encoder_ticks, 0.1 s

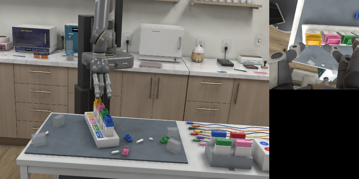R joints 31 13 0 137 -6 32 -27, 380 -187 188, 5 -1 -100, 97 -23 5, 55, tips 0 -40 175, 30 109 169, 0 38 178, -30 109 169. Torso joints 891. Base. Camera 1775 -869 697, -80 52 -30, 53 85 6
2398,2196,2047,3605,1975,2409,1738,55,0,-40,175,30,109,169,0,38,178,-30,109,169,891,0,0,2048

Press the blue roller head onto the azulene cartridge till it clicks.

2378,2182,2052,3562,1951,2476,1739,57,0,-41,176,30,123,158,0,39,178,-30,123,158,891,0,0,2048
